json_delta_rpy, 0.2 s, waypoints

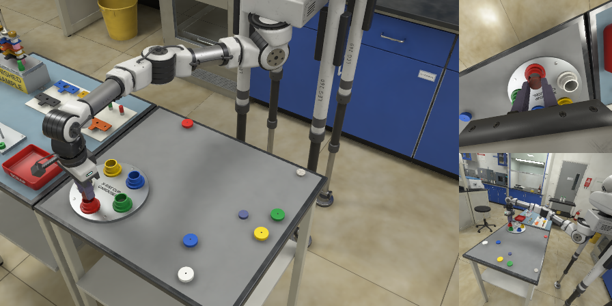R 898 -163 72, -4 0 -100, -19 -98 1, 24. Base. Camera 1393 579 972, -62 -39 -69, -53 85 0

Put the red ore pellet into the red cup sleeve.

{"arm": {"position": {"x": 1.4, "y": 0.6, "z": -10.9}, "rotation": {"roll": 0.8, "pitch": 0.4, "yaw": 0.1}, "grip": 0.19}, "base": {"forward": 0.0, "left": 0.2, "turn_left": 0.0}}
